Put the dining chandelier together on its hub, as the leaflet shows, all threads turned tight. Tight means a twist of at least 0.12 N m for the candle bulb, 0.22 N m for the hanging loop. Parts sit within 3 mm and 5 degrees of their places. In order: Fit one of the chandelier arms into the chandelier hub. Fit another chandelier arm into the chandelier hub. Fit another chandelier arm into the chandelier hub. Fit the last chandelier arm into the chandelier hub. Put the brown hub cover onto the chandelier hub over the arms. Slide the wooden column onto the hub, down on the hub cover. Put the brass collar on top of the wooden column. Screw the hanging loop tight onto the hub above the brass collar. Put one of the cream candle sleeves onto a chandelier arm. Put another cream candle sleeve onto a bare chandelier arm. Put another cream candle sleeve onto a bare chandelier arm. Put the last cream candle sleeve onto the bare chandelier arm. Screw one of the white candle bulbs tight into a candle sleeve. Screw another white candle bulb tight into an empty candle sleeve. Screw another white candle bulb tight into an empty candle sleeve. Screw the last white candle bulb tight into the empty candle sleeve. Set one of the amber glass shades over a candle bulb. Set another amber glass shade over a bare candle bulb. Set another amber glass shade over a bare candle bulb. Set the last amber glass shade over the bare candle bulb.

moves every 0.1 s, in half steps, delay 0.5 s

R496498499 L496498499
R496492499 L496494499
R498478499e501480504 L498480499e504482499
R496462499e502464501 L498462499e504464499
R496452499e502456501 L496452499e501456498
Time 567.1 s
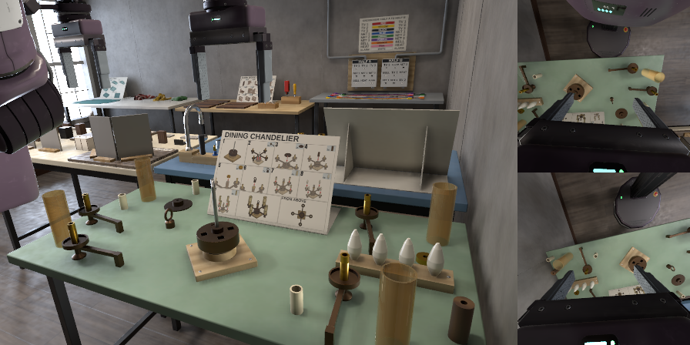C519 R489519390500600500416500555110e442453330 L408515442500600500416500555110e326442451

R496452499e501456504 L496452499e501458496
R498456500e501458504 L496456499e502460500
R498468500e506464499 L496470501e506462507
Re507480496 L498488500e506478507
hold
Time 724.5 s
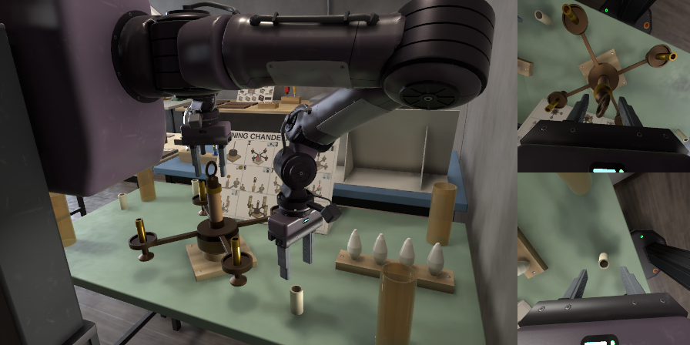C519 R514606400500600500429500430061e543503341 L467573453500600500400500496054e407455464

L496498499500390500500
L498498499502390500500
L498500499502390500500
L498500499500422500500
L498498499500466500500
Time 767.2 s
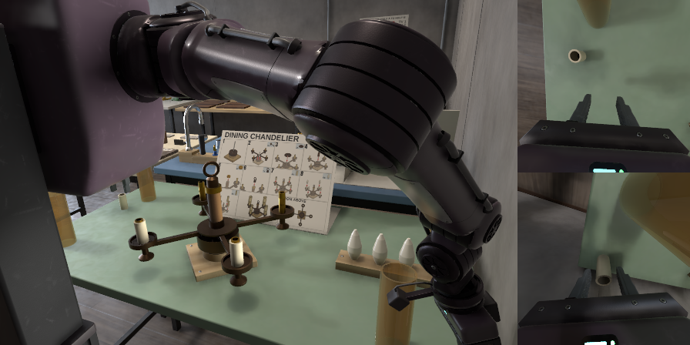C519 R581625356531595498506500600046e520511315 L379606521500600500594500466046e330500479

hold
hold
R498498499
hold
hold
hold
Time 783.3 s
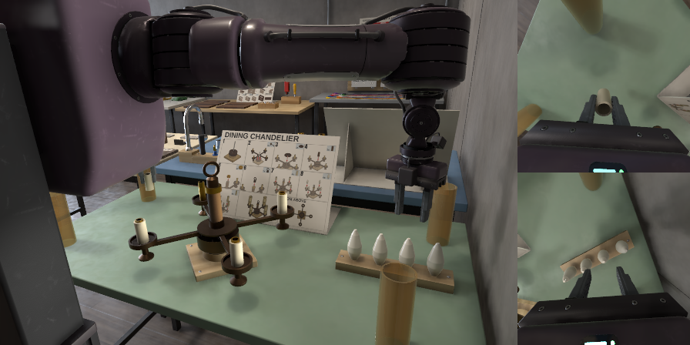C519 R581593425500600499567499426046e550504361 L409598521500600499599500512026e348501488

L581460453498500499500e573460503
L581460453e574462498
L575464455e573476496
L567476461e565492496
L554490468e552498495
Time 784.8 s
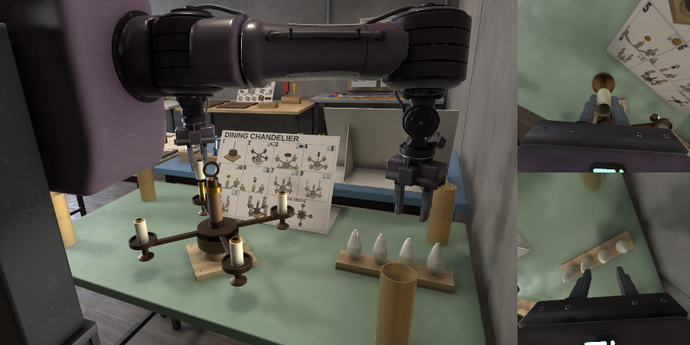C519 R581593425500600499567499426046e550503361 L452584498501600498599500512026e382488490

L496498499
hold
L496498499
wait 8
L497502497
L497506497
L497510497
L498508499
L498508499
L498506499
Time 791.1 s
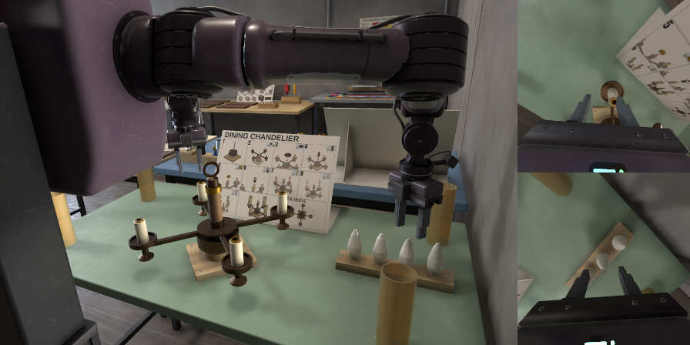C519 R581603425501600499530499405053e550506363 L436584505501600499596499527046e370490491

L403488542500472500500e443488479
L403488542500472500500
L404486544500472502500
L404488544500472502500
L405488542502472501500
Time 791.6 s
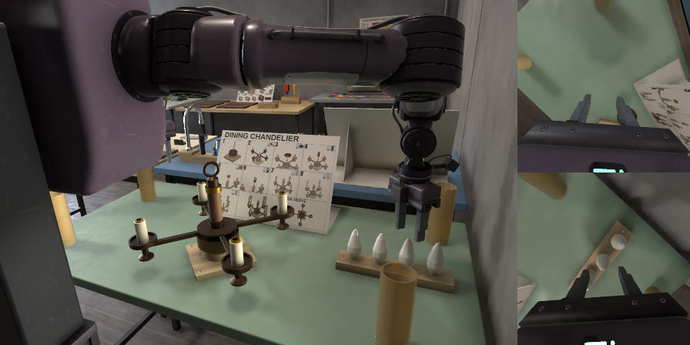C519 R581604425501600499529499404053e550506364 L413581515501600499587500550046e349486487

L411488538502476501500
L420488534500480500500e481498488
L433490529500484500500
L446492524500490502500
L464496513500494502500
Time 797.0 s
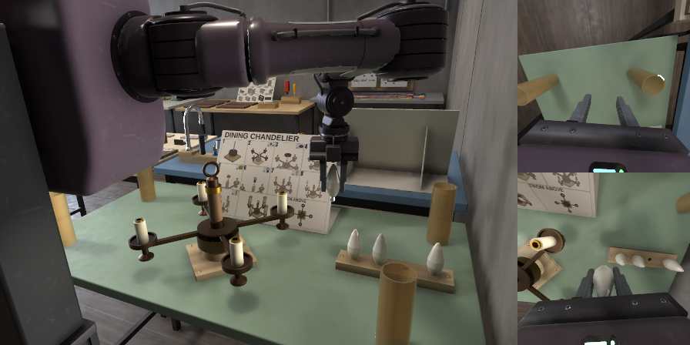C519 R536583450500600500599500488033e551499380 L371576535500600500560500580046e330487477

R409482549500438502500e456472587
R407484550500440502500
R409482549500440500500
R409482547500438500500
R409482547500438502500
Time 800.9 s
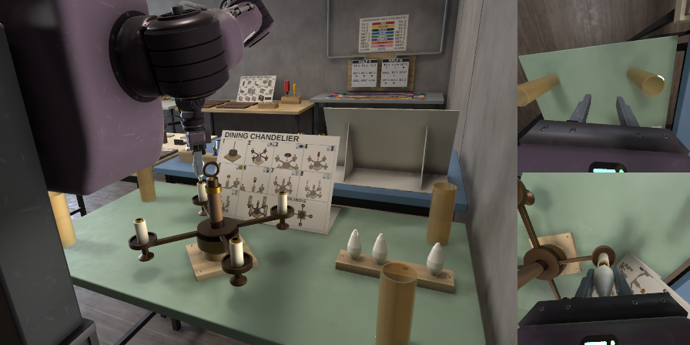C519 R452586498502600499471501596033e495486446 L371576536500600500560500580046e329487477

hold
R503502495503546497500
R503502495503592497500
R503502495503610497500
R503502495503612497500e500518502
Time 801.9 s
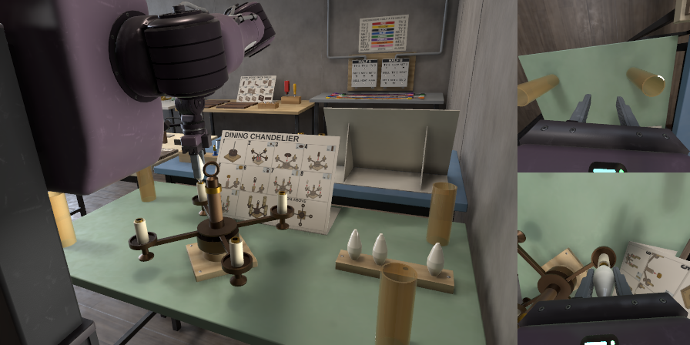C519 R451588498502600499545500589033e496491447 L371576536500600500560500580046e329487477

R503500495501610498500e494502501
R503500495501612498500e492502502
R503500495501612498500e491508504
R503500495501610498500e491508504
R503502495500610498500e491510504
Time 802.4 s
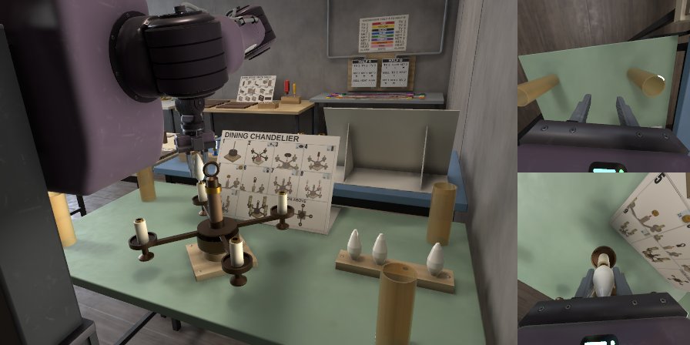C519 R451588498502600498600498506033e496492447 L371576536500600500560500580046e329487477

R503502495500612498500e494502501
R503500495501612498500e494504501
R502500493501610498500e496504501
R502500493501610498500e494500501
R503502495500612498500e492502502
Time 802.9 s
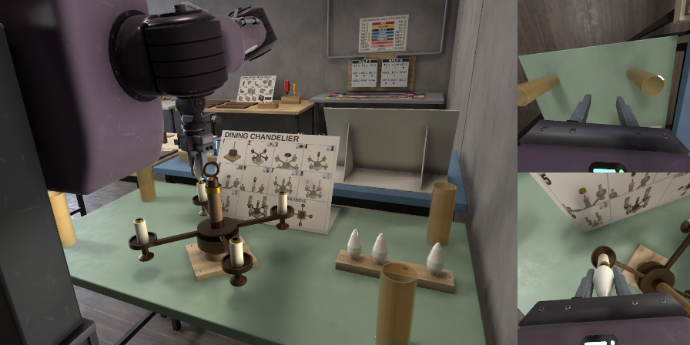C519 R451588498501600498563498423033e497492447 L371576536500600500560500580046e330487477

R501502494500612498500e493510504
R501502494501610498500e493508504
R502502493501610498500e496504501
R502502493501610498500e496502501
R502502493501612498500
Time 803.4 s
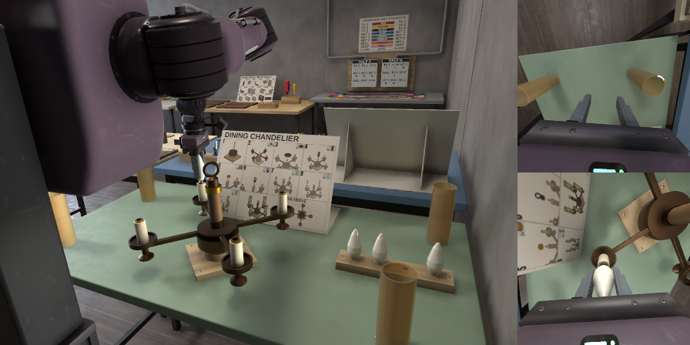C519 R451588498501600499465499406033e497492446 L371576536500600500560500580046e329487477

R501502494502612500500e500522502
R501502496502604500500
R503502495502564500500
hold
hold
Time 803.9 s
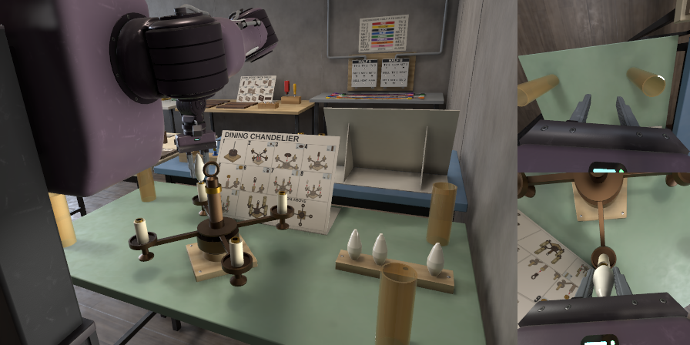C519 R451588498501600499401501484033e498494446 L371576536500600500560500580046e329487477

hold
R501498496500500500500
hold
hold
hold
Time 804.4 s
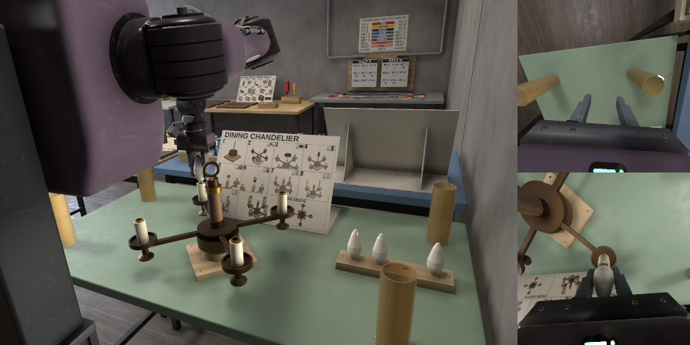C519 R451588498501600499410502543033e499497446 L371576536500600500560500580046e329487477

R501498496500500500500
hold
hold
hold
R501498496500500500512
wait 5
R501500498500488500500
R501502498500446500500
R501502496499404502500
R501500496499386502500e484472502
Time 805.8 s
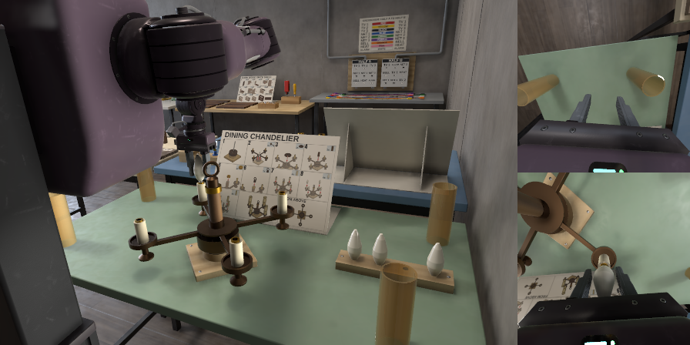C519 R451588498501600499410502543045e499497446 L371576535500600500560500580046e329487477

R501498496499384502500
R501498496498384500500
R501498496498384500500e476472502
R501498498499384502500
R501498498499384502500e475466498
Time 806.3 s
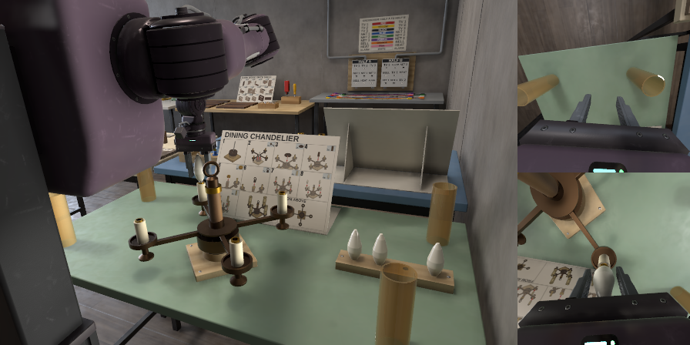C519 R451589498501600499401501484045e497493446 L371576536500600500560500580046e329487477

R501498498499384502500
R501498498499384502500e480486501
R501498496499384502500e490500502
R503498495499384502500e495506503
R503500495498384500500e493508504
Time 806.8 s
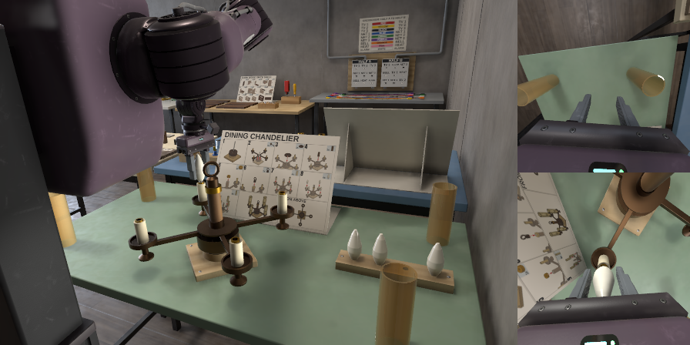C519 R451589498501600498459499409045e493484446 L371576536500600500560500580046e329487477

R501500498498384500500e492504502
R500498498499384502500e490502502
R501498498499384502500e492500502
R501498496499384502500e494502501
R501498496499384502500e496502501
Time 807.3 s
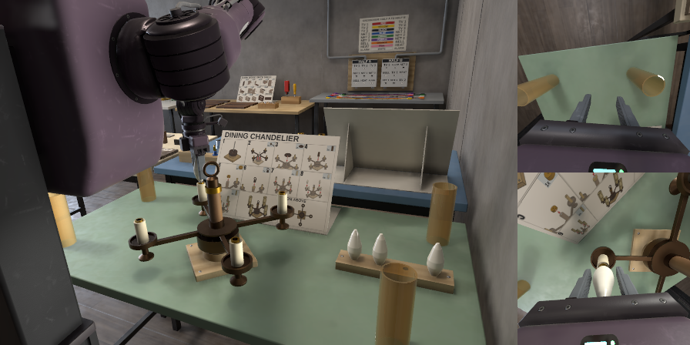C519 R451588497502600498562497422045e491481446 L371576536500600500560500580046e329487477

R501498498499384502500e497506503
R501498498499384502500e497506503
R501500498499384502500e494502501
R501500498498394500500e496504501
R501498498500438500500
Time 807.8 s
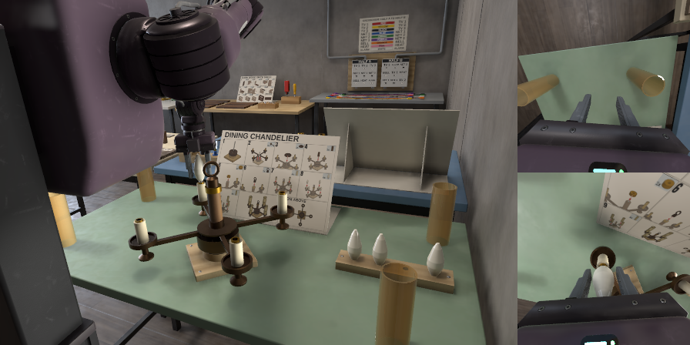C519 R451588497502600498595498531045e490481446 L371576536500600500560500580046e329488477

R501498496500480500500
R501498496
hold
R501498498500500500480
hold
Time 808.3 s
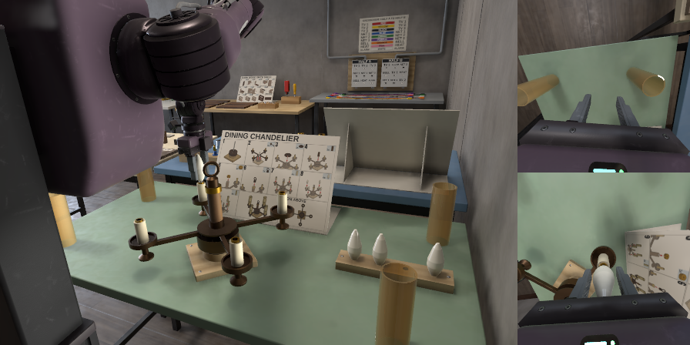C519 R452589498503600499535500594045e490481446 L371576536500600500560500580046e329487477

hold
hold
hold
hold
R501498496500512500500
R501498496502552500500
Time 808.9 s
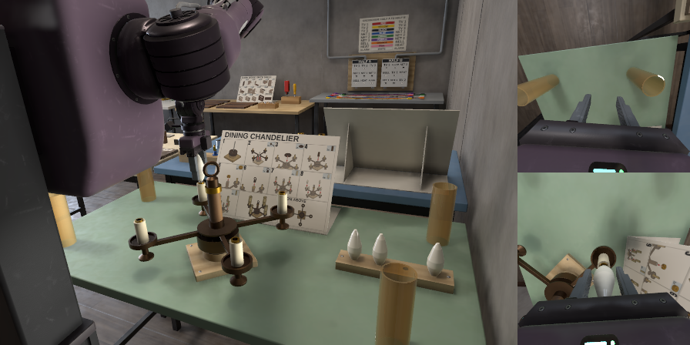C519 R452589498503600499531500595034e490480446 L371576536500600500560500580046e329487477

R501500498502592500500
R501500498502610500500
R501498498504612499500
R501498498504614499500
R501500498504614499500
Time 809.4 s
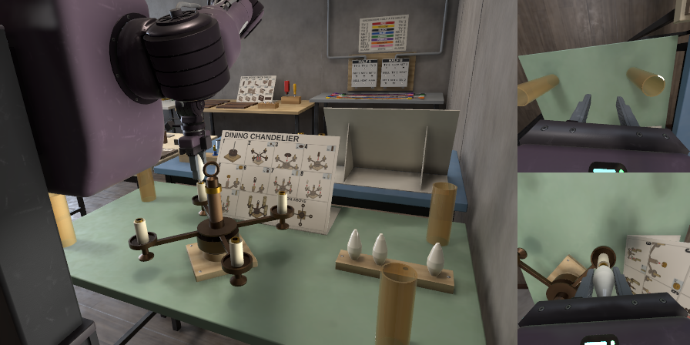C519 R451588498503600499547500588033e491482446 L371576536500600500560500580046e329487477

R501500498503612497500e501526504
R501500498501612498500e495512503
R501500496503612497500e494502501
R501498496503614497500e496502501
R501498496501614498500e498504500
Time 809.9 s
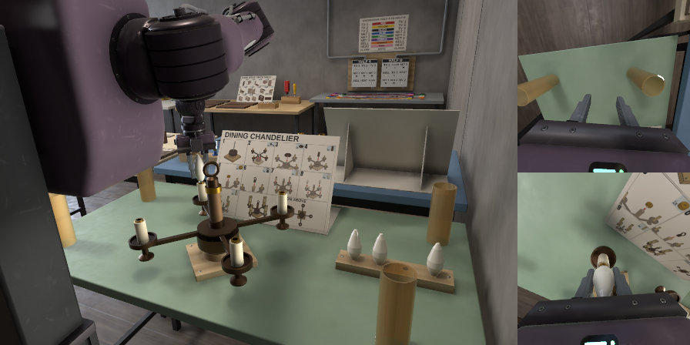C519 R452589498502600498600498502033e496491447 L371576536500600500560500580046e329487477

R501500498502612500500e494500501
R501500498501612498500e498504500
R501500496501614498500e499510502
R503500495501614498500e498500500
R503500495503612497500e496502501
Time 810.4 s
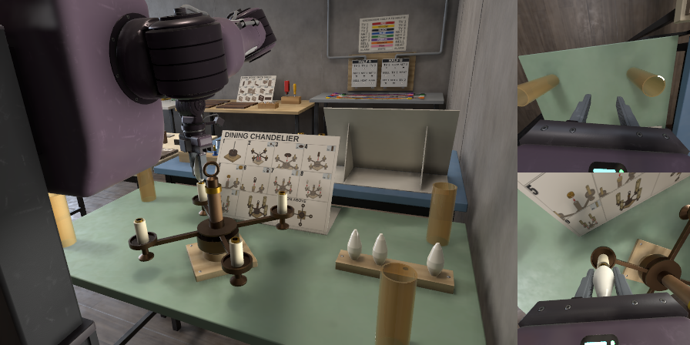C519 R451589498501600498550497414033e497493447 L371576536500600500560500580046e329488477

R501500496501612498500e498504500
R501500496502614500500e496504501
R503500495501614498500e497510503
R503500495501612498500e497506503
R503500495503612497500e498506500
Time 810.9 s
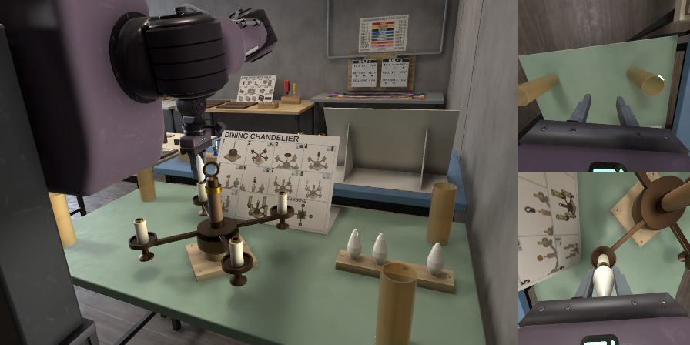C519 R451589498501600498440499420033e497493446 L371576536500600500560500580046e329488477

R501500496501602498500
R501500496502562500500
R503500495500522500500
hold
hold
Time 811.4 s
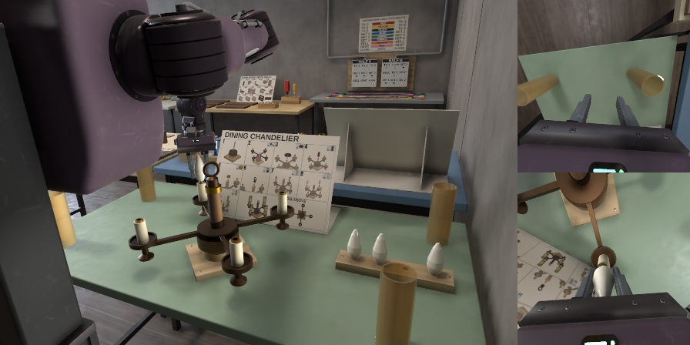C519 R451589498501600499400501503033e498494446 L371576536500600500560500580046e329488477

R501500494500500500512
hold
hold
R503500495
hold
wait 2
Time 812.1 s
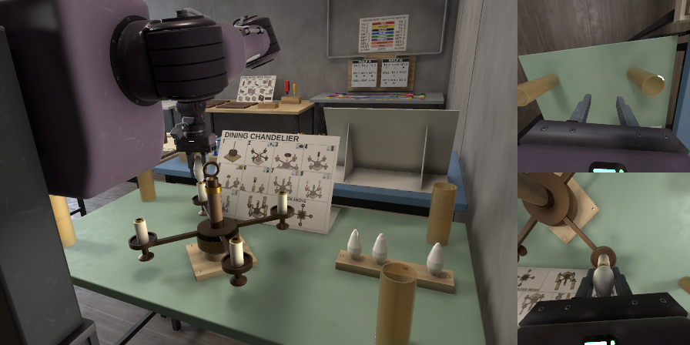C519 R451589498501600499405501531033e499496446 L371576536500600500560500580046e329488477

hold
R501498496500488500500
R500498498500446500500
R500498498499404502500e486472501
R500496498499386502500
R501498496498384500500
R501500496498386500500e478472501
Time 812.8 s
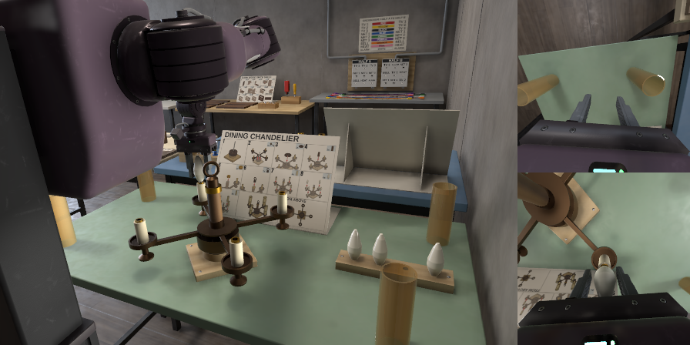C519 R452589497501600499404501528045e499496446 L371576536500600500560500580046e329488477

R501498498499386502500
R501496498499384502500
R501498496499384502500e473468498
R501498498499384502500e477478499
R501498498499386502500e488496501
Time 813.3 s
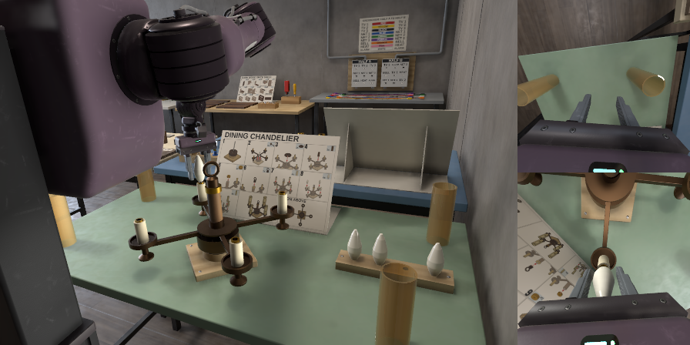C519 R451589498501600498425500434045e495488446 L371576536500600500560500580046e329488477

R501498498499386502500e495508503
R501498496500384500500e495506503
R503500495500384500500e492502502
R501500496499384502500e492502502
R501498498497384503500e495508503
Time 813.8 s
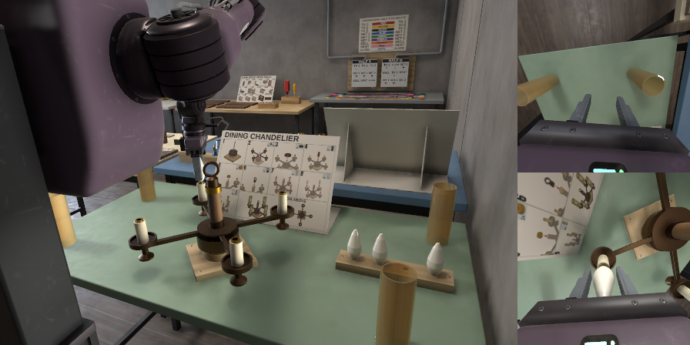C519 R451589498501600497524497403045e491481446 L371576535500600500560500580046e329488477

R501498498498384500500e495506503
R501500498498384500500e494502501
R501498498499386502500e494500501
R501498498499386502500e496502501
R501498496499384502500e496502501
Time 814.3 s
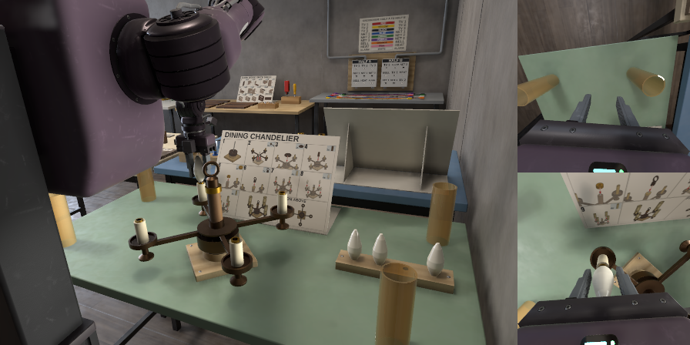C519 R451589498502600498597497478045e490482446 L371576536500600500560500580046e329487477

R501498496499384502500e496502501
R501498498498396500500e496502501
R501498498500438500500
R500498498500480500500
hold
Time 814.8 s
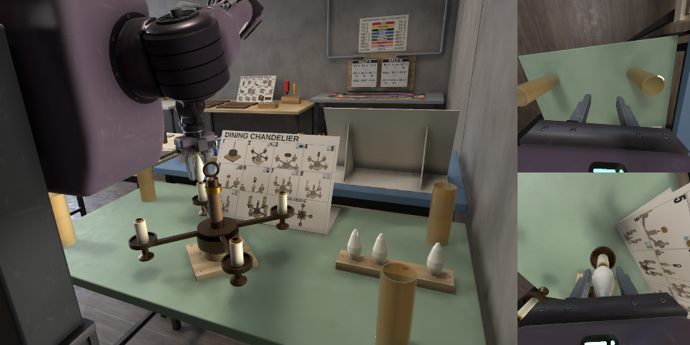C519 R451589498503600499565499576045e490481446 L371576536500600500560500580046e329487477

R501500496500500500500
R503500495500500500480
hold
hold
hold
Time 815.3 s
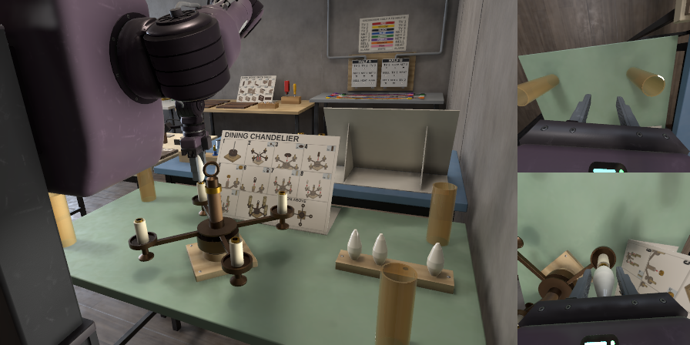C519 R451589498503600499521500598045e490480446 L371576536500600500560500580046e329487477

hold
hold
R501498498500510500500
R501498498502552500500
R499498496502596500500
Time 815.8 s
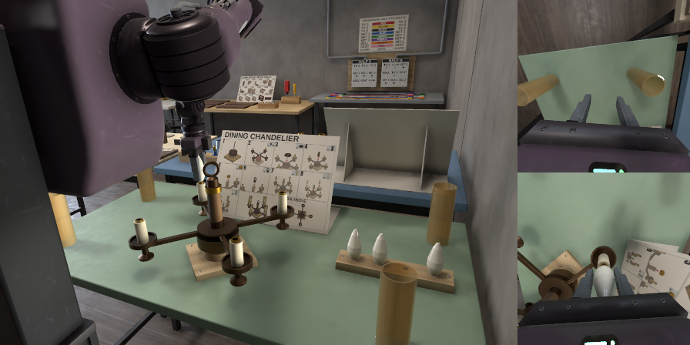C519 R452589498503600499521500598034e490480446 L371576536500600500560500580046e329487477

R501498498502614500500
R501498498504616499500
R500498498504614499500
R500498498504614499500
R501498498504616499500e505530503
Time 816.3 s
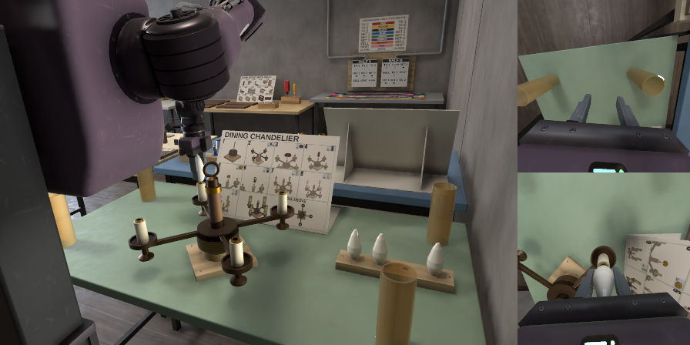C519 R452589497503600499555499583033e492484446 L371576535500600500560500580046e329487477

R501498498504616499500e499516502
R501498498501616498500e494500501
R501500498501616498500e492500502
R501500498503616497500e498502500
R501498498503616497500e498502500
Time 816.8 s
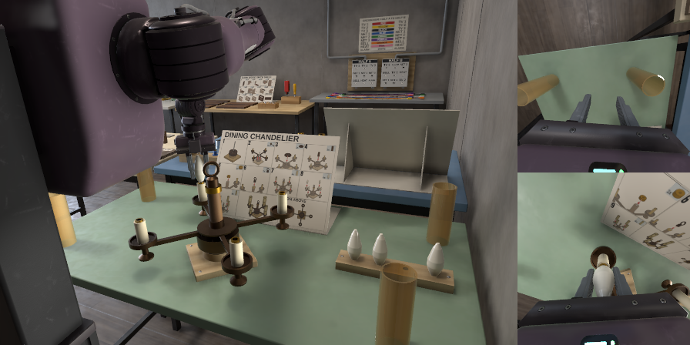C519 R451589497502600498599498489033e496493447 L371576536500600500560500580046e329487477

R501498498501614498500e498504500
R501500498502614500500e498504500
R501500496501616498500e498500500
R501500496501616498500e499508502
R501500496501616498500e499510502
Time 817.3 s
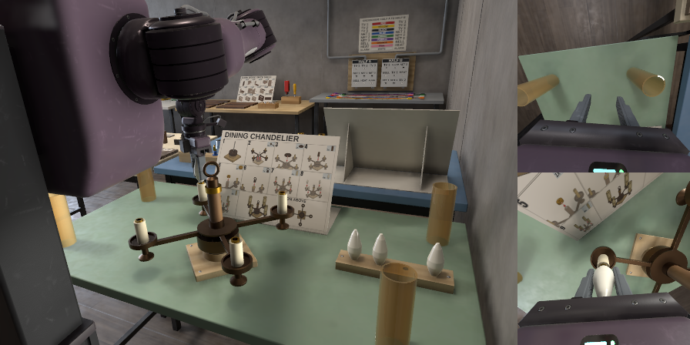C519 R451589498501600498536498407033e497493447 L371576536500600500560500580046e329488477

R503500495501616498500e494500501
R503500495501616498500e496504501
R503500495501614498500e498502500
R501500496501614498500
R501500494501604498500e497520503
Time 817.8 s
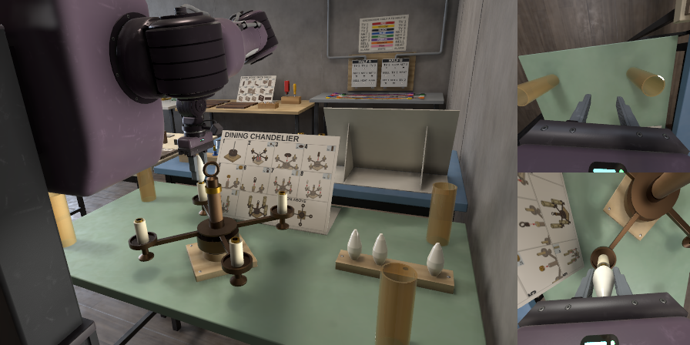C519 R451589498501600498434499425033e497494446 L371576536500600500560500580046e329487477

R503500495502564500500
R503500495500522500500
hold
hold
R503498495500498500512
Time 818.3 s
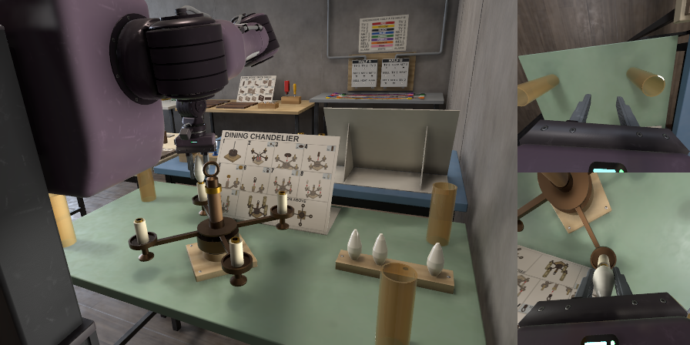C519 R451589498501600499402501520033e498496446 L371576536500600500560500580046e329487477

hold
hold
hold
hold
hold
R500498498500488500500
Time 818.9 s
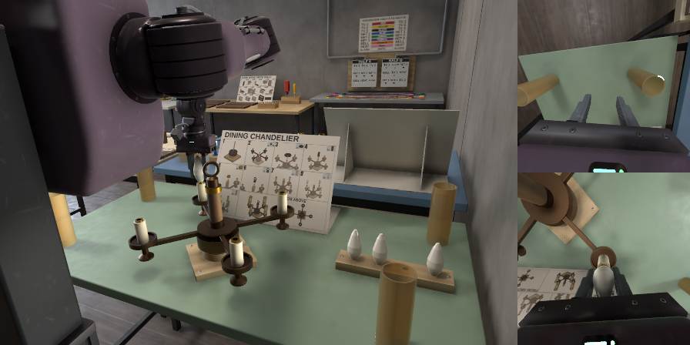C519 R451589498501600499405501530033e499497446 L371576536500600500560500580046e329487477

R500500498500448500500
R501498496500406500500
R501498496499388502500e484472502
R501498496499386502500
R501498496498386500500
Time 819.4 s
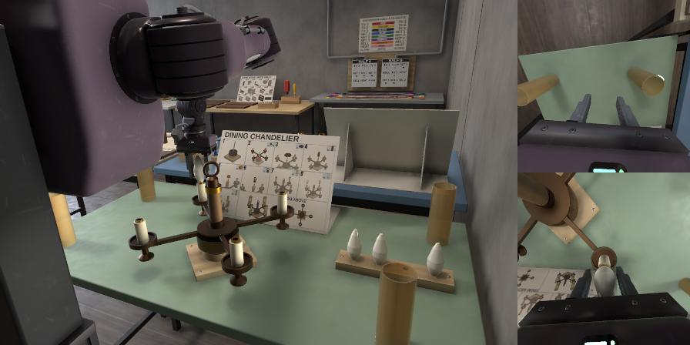C519 R451590498501600499404501527045e498496446 L371576536500600500560500580046e329487477

R501498496498386500500e475468500
R500498498499386502500
R501498498499386502500
R501498498499386502500
R501498496498386500500e480492503
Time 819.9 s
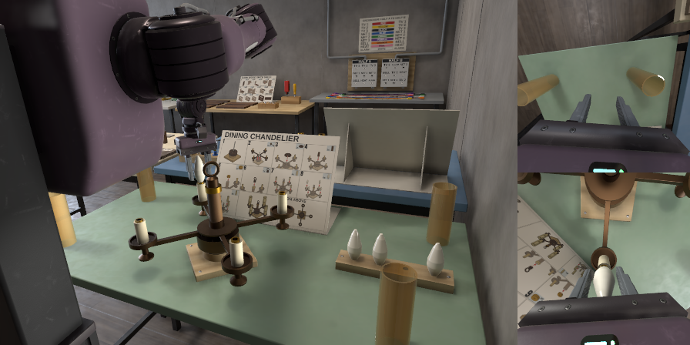C519 R451590497501600499425500434045e496489446 L371576535500600500560500580046e329487477

R501498496498386500500e488502503
R501498498499386502500e494502501
R503498497499386502500e496502501
R501498498499386502500e495506503
R501500496498386500500e495510503
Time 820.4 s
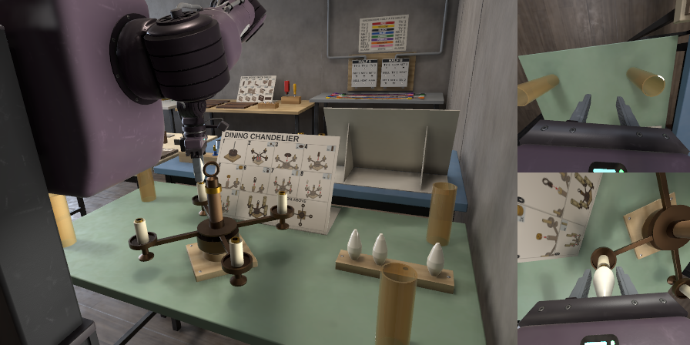C519 R451590497502600498523497403045e491482446 L371576536500600500560500580046e329487477

R501500496498386500500e492504502
R501498498499386502500e494500501
R501496498499386502500e496500501
R501498496499386502500e497506503
R501500498499386502500e499508502
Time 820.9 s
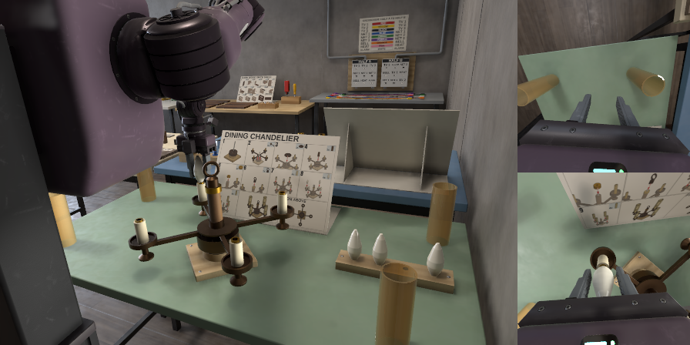C519 R452590497503600498599497485045e490482446 L371576536500600500560500580046e329487477

R501500498499386502500e496502501
R501498498498396500500e492496500
R501498498500438500500
hold
R501498496500498500500
